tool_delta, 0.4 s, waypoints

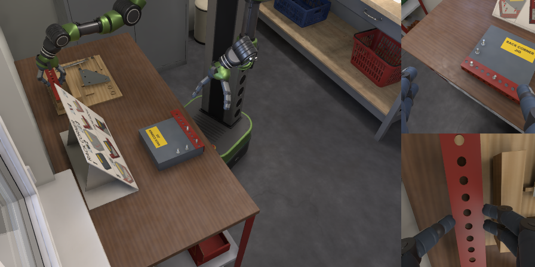R -608 1136 1308, 1 100 1, 88 -1 47, 34, tips 0 -25 144, 12 26 146, -12 26 146. L 83 1015 1091, -26 77 -59, -85 11 52, 126, tips 0 75 145, 12 -74 147, -12 -74 147. Base. Camera 1229, 3 74 67, 100 -4 0

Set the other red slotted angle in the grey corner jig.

R496514423522488528485t500518494i500484495m500484495 L500500500500500500500 B500500500
